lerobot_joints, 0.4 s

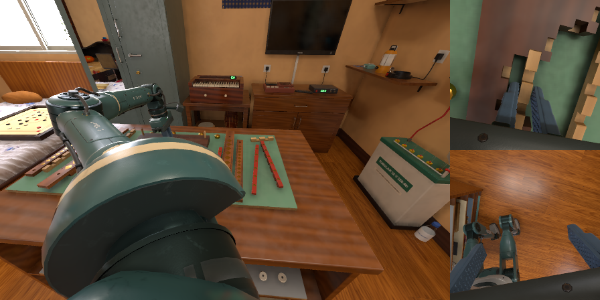R joints -7 130 35 98 -45 104 -151, 350 -329 1141, 0 0 -100, 0 -100 0, 110. L joints 79 118 -92 64 -71 81 -85, 107 749 839, 14 -8 -99, -48 -88 1, 18. Torso joints 284. Base. Head 66 35. Camera 65 80 1229, 34 75 -57, 91 -41 0
{"right_j1.pos": -6.9, "right_j2.pos": 130.5, "right_j3.pos": 34.7, "right_j4.pos": 98.2, "right_j5.pos": -45.2, "right_j6.pos": 103.6, "right_j7.pos": -150.7, "right_grip.pos": 100, "left_j1.pos": 79.4, "left_j2.pos": 118.4, "left_j3.pos": -91.9, "left_j4.pos": 64.2, "left_j5.pos": -71.1, "left_j6.pos": 81.5, "left_j7.pos": -84.7, "left_grip.pos": 16, "t1.pos": 283.9, "forward.pos": 0.0, "left.pos": 0.0, "turn_left.pos": 0.0, "pan.pos": 65.8, "tilt.pos": 34.8}

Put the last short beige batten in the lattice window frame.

{"right_j1.pos": -6.9, "right_j2.pos": 130.4, "right_j3.pos": 34.7, "right_j4.pos": 98.3, "right_j5.pos": -45.2, "right_j6.pos": 103.6, "right_j7.pos": -150.7, "right_grip.pos": 100, "left_j1.pos": 76.5, "left_j2.pos": 118.9, "left_j3.pos": -85.5, "left_j4.pos": 64.3, "left_j5.pos": -71.6, "left_j6.pos": 85.4, "left_j7.pos": -83.5, "left_grip.pos": 16, "t1.pos": 283.9, "forward.pos": 0.1, "left.pos": 0.0, "turn_left.pos": 0.0, "pan.pos": 65.8, "tilt.pos": 34.8}
